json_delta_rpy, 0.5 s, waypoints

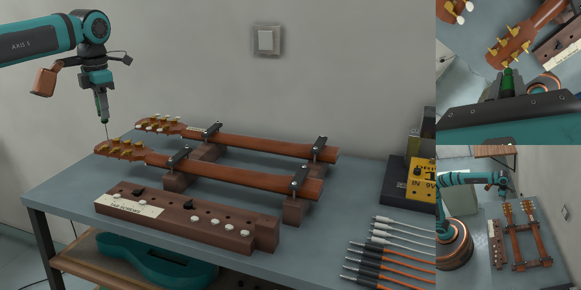R 727 -153 195, 0 0 -100, -53 -85 0, 20. Base. Camera -72 -845 555, 83 37 -42, 39 -92 -4

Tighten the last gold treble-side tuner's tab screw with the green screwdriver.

{"arm": {"position": {"x": 0.2, "y": -0.3, "z": -5.8}, "grip": 0.00}, "base": {"forward": -0.2, "left": 0.0, "turn_left": 0.0}}
